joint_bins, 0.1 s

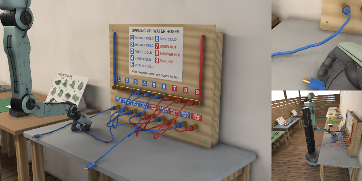R joints -43 -5 85 12 -34 27, 393 391 -1, -17 47 -86, 94 33 0, 19, tips 22 30 129, 23 83 130, 8 53 89, -13 48 80. Torso joints 781. Base. Camera 158 -1727 683, 27 94 -20, 96 -28 -1

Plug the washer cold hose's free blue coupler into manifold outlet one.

128 128 128 128 128 128 42 128 128 128 128 128 128 128 128 128 128 128 128 128 128 128 128
